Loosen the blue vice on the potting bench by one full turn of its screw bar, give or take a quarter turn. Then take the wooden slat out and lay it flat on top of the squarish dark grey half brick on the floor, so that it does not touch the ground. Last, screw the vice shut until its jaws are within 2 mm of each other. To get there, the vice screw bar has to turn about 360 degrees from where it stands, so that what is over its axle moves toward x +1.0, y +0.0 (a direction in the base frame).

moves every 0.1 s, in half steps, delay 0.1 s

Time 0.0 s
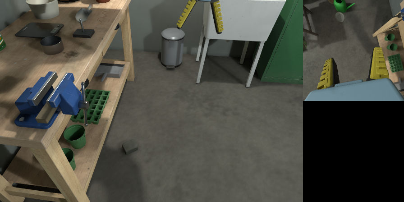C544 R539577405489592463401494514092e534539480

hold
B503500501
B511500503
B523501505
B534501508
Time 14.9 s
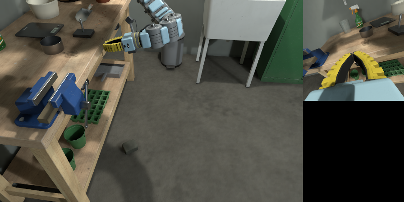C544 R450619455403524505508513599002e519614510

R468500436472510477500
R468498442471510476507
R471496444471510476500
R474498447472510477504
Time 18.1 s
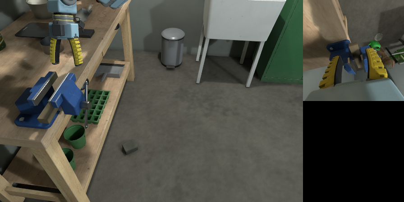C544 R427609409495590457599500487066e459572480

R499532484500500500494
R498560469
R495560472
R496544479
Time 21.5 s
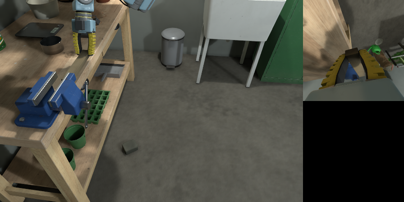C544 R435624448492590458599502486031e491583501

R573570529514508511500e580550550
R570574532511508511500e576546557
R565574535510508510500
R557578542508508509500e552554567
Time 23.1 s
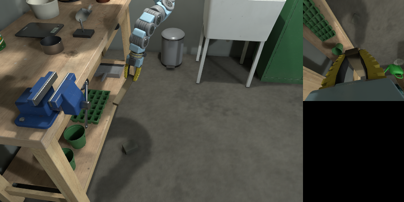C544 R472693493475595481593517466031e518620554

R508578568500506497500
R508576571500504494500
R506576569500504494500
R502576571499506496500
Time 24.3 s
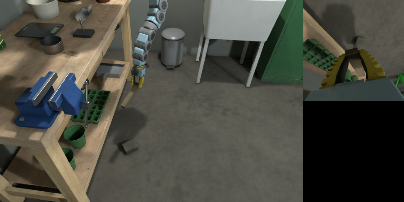C544 R473745540486597481590505456031e503644589

R492572572499504490500
R489548549
R495516521
hold
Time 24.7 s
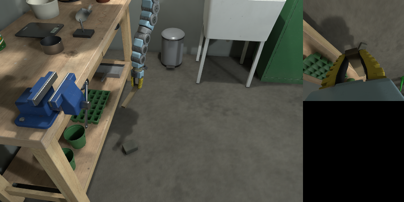C544 R471758553490598481589500454031e494649594

hold
R499500499
hold
hold
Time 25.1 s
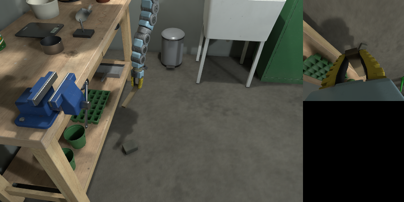C544 R471758553490598481589500454031e494649594

hold
R500500497
hold
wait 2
B502500500
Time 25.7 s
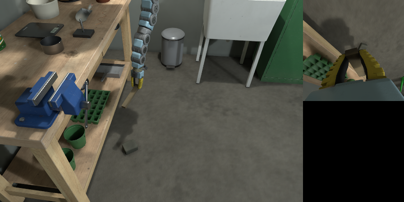C544 R471758552490598481589500454031e494649594

B511499500
B525498499
B539497499
B549496499
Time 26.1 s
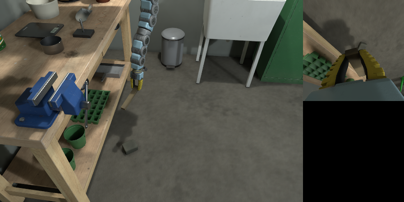C544 R470758543490598481589500454031e493649584

B556495499
B558495499
B556496499
B548496499
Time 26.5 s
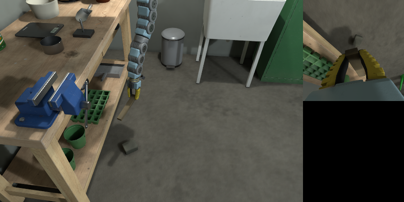C544 R466758518490598481589500454031e490649559

B537497499
R498500507 B523498500
hold
hold
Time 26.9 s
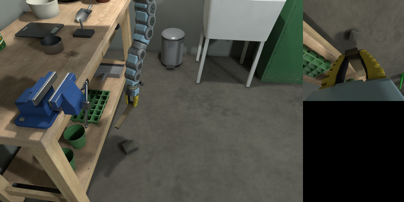C544 R465758506490598481589500454031e488649548

R501500507497500500500
hold
hold
hold
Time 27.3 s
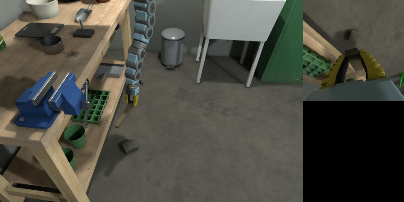C544 R465758508490598480589499454031e488649549

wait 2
R500502500
R500508500e500508500
R500518500e501518501
R500526500e501528501
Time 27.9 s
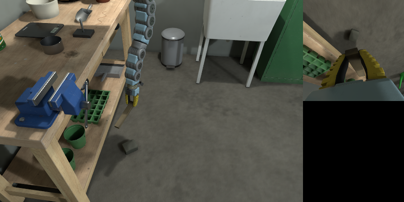C544 R465760507490598480589500454031e488651549

R500534500e501534501
R500540500e500540500
R500548500e496544496
R500546500e496544496
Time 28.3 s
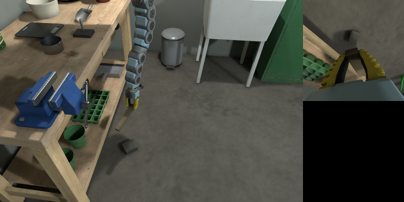C544 R465767507490598480589499454031e488657549

R500540500e500540500
R501540501e500540500
R501540501e500540500
R500538500e500540500
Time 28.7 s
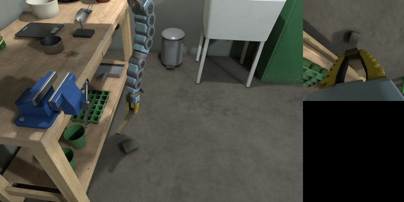C544 R465778508490598480589500454031e487668548

R500536500e501538501
R500536500e500538503
R500536500e500538503
R500536500e501538501
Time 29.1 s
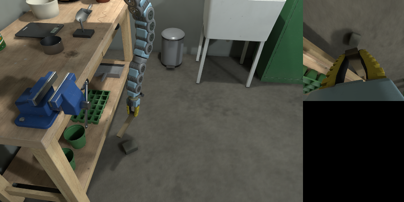C544 R465786507490598480589500454031e487677548

R500540500e500540500
R500540500e500540500
R500538500e501538501
R500536500e501538501
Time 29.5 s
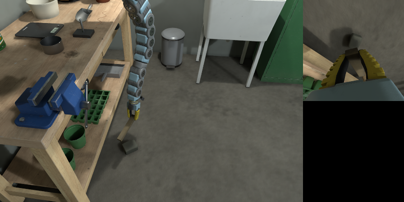C544 R465795507490598480589500454031e487685548

R500538500e500540500
R500538500e500540500
R500536500e500538503
R500538500e500538503
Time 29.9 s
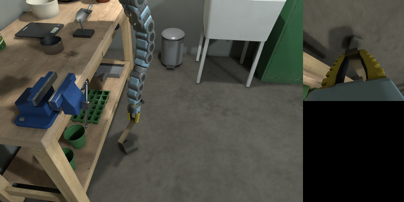C544 R465802507490598480589500454031e487692548

R500540500e501540501
R500540500e500542500
R500538500e501540501
R500540500e500540500
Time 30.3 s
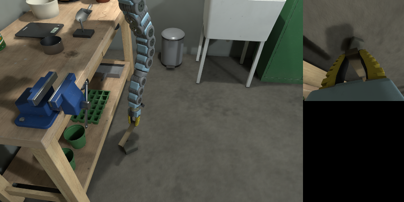C544 R465812507490598480589500454031e487703548

R500538500e501540501
R500538500e501540501
R500538500e500538503
R500532500e503536506
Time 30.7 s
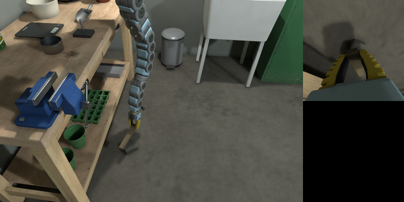C544 R465821507490598480589499454031e487711548

R500524500e506532509
R501516501e503522506
R500508500e501510501
hold
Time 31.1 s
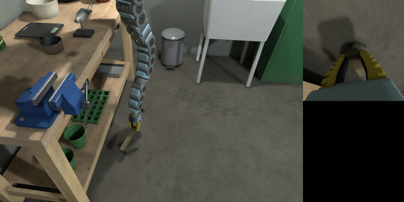C544 R465825508490598480589499454031e488716549

hold
hold
R500528500
R500556500500500500500
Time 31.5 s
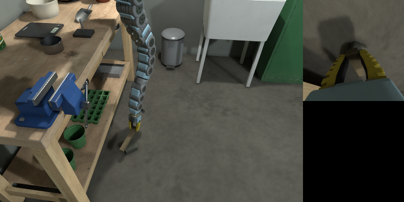C544 R465826508490598480589500454031e487717548

R497560497
R499548499
R501538501
R503528503
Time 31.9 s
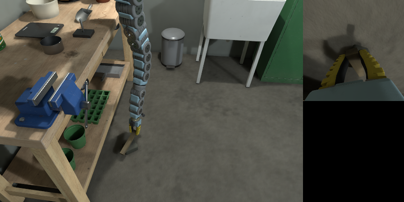C544 R465839507490597480589500454031e480723537

R500522500
R501516501
R499508499
R503504503504500499500
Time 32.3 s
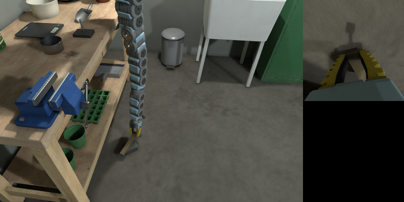C544 R465843507490597480589500454031e476724531

hold
hold
R499500501500500500529
R500500500500500500540
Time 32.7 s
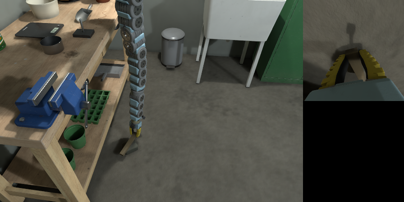C544 R465843507490598481588500453031e477724530

R500492500500500500540
R500480500500500500540
R501468504500500500529
R500462503500500500500
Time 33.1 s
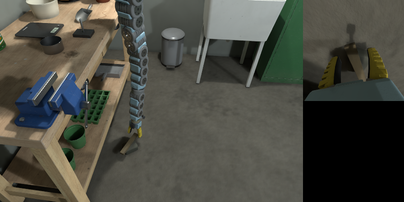C544 R465840507490598481589500454090e481722537

R499454499
R499446499
R500444500
R501464501
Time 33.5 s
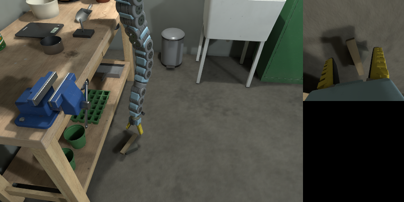C544 R465829508491598481589500454092e488717548

R499488499
hold
R499500499
hold
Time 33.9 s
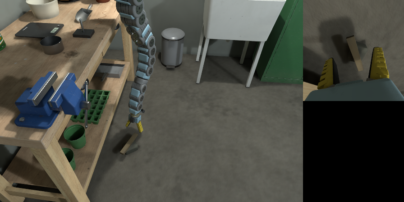C544 R465826507490598481589500454092e488716549

hold
hold
R500500500
hold
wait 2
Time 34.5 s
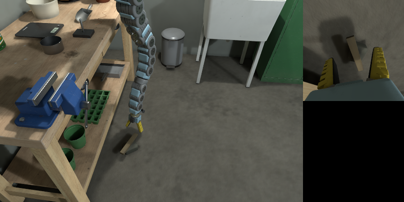C544 R465826508490598481589500454092e488716549

B502500502
B511500512
B525498527
B540496542
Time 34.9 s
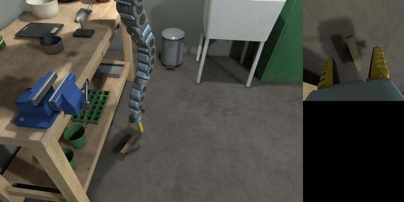C544 R467826504491598481590500457092e488716545

B551494552
B556491558
R500500500 B556489559
B552487555
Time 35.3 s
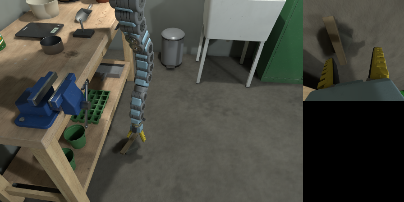C544 R472826478494598479596500473092e486716524

B543487547
B531490535
B517494520
hold
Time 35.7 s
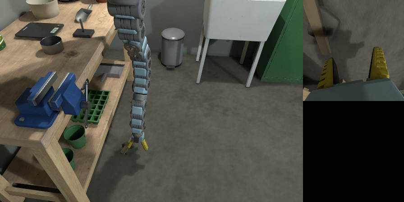C544 R475825463497598479599500483092e485716512

hold
hold
hold
hold
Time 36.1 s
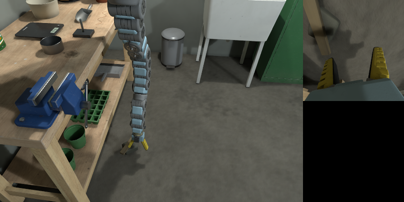C544 R475826464497598479599500484092e484716511

hold
hold
hold
hold
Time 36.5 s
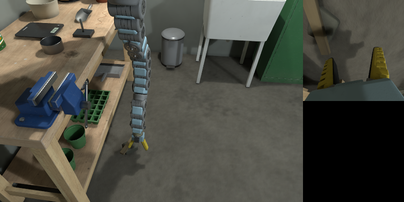C544 R475826464497598479599500484092e484716511

R495464469501500510500
R488428439505500520500
R488416428507500524500
R481414426505500526500
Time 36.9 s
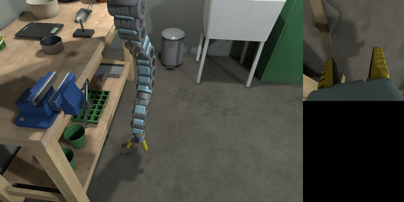C544 R474813454486597481598511484092e496711506

R478414432505502526500
R481412435504502524500
R485412436504502524500
R484410435504502527500
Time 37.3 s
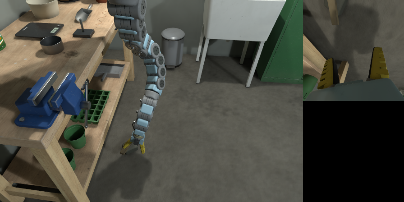C544 R470794440469594484594529484092e509703495

R487410438505502526500
R488408436503502525500
R487404435503502525500
R488404439503502525500
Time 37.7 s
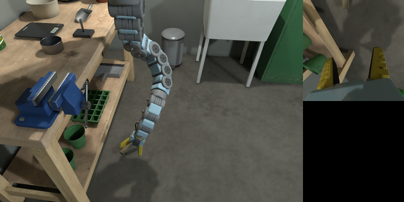C544 R467774426452587487587546484092e517695484

R492404441503502525500
R494404442503502525500
R494402442503502525500e516482454
R494400442503502525500e516484451
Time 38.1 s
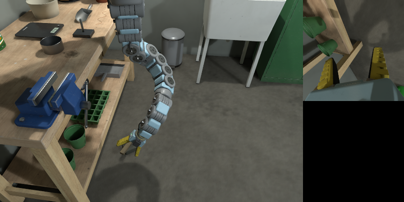C544 R465752414437577489577561483092e520690475

R495400446503504525500e513488451
R495398449501504524500e513490451
R496398450501504524500e512490449
R498396449501504524500e513490445
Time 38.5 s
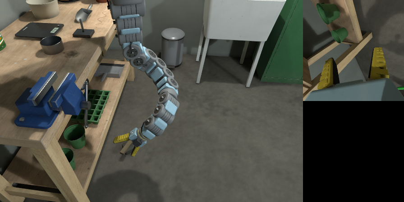C544 R464731403425565491565574482092e523687465

R498396452500504525500e513490445
R501394455500504525500e515488444
R502394459501506524500e523474444
R503394458501504524500e528468442
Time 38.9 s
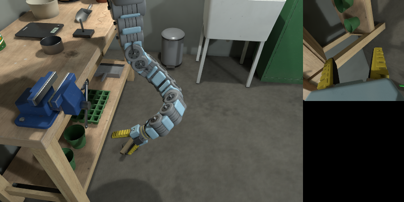C544 R464708393414551493551584480092e527683454

R505394459501504524500e528464448
R502390462498506524500e520468447
R503390463498506524500e513476445
R506390463498506524500e515470446
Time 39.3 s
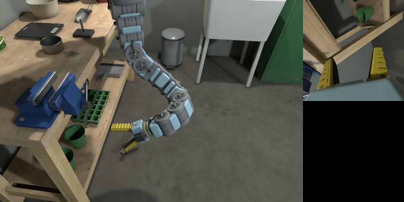C544 R465684385407536497536591479092e531676442

R507392468500506523500e515464449
R507390470498506521500e511468448
R510388473498506521500e508474448
R512388475500506523500e504472443
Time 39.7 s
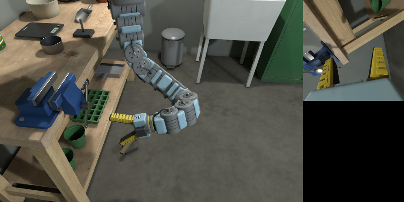C544 R467661379402521501521595476092e534669431

R512388475498508524500
R512390478498508521500
R514388480498508521500
R514396483498508521500
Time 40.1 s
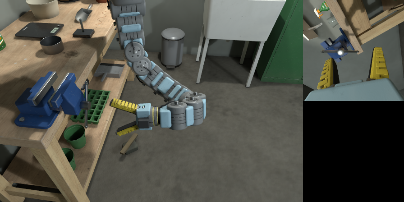C544 R470637374400506506504597475092e535662419

R509434489
R501476496500502506500
hold
hold
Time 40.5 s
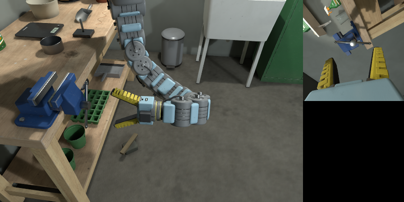C544 R470629373400501509498597474092e534659414

R501498499
hold
hold
R501498499
hold
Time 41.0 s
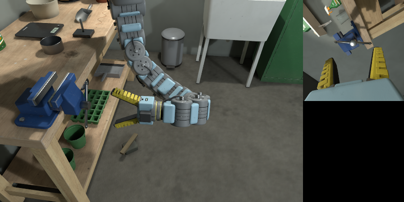C544 R471628372400500509498597474092e535659414

hold
hold
R472484494500500500460
R448468487500500500460
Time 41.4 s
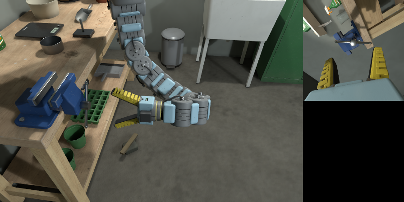C544 R469627372400500509498597474090e533659413

R435464485500500500460
R437466486500500500460
R438466488500498500460
R439468489500498500462
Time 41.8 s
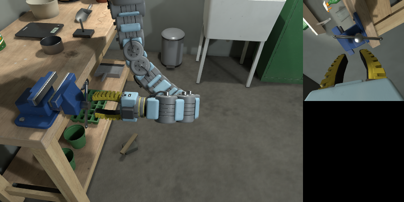C544 R455619369400501509499597474024e526655406

R446474499
R456478512500500503500
R473478532
R488478545
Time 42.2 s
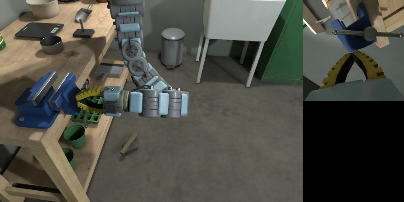C544 R445614370400501509498596474000e521653404

R502484562
R508496576e532504558
R512520581e532520570
R512542572
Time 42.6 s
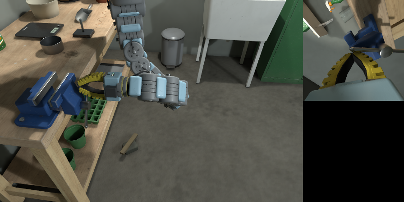C544 R445613385400500507498596474000e527654416

R510562571
R506578552
R502584528
R500588514
